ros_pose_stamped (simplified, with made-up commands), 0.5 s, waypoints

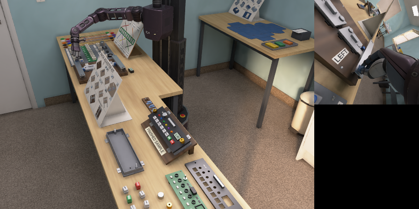R 495 -414 847, 25 -4 -97, 49 86 9, 2, tips 12 33 104, 20 48 106, 4 48 105, -8 34 48, -17 32 45. Base. Camera 1674 1211 1707, -67 -50 -55, -60 80 0
pose: {position: {x: 0.4948, y: -0.4141, z: 0.8467}, orientation: {x: 0.259, y: 0.957, z: 0.015, w: 0.125}}
gripper: {position: 0.0025}
thumb: {thumb_x: 0.0124, thumb_y: 0.0327, thumb_z: 0.1040}
index: {index_x: 0.0200, index_y: 0.0475, index_z: 0.1061}
middle: {middle_x: 0.0043, middle_y: 0.0481, middle_z: 0.1054}
ring: {ring_x: -0.0081, ring_y: 0.0344, ring_z: 0.0482}
little: {little_x: -0.0173, little_y: 0.0322, little_z: 0.0454}
base: {forward: 0.0000, left: 0.0000, turn_left: 0.000}

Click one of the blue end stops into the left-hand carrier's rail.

pose: {position: {x: 0.4949, y: -0.4145, z: 0.8511}, orientation: {x: 0.259, y: 0.958, z: 0.014, w: 0.124}}
gripper: {position: 0.0000}
thumb: {thumb_x: 0.0157, thumb_y: 0.0544, thumb_z: 0.0940}
index: {index_x: 0.0180, index_y: 0.0386, index_z: 0.1021}
middle: {middle_x: 0.0042, middle_y: 0.0383, middle_z: 0.1006}
ring: {ring_x: -0.0082, ring_y: 0.0346, ring_z: 0.0477}
little: {little_x: -0.0168, little_y: 0.0322, little_z: 0.0457}
base: {forward: 0.0001, left: -0.0003, turn_left: 0.000}
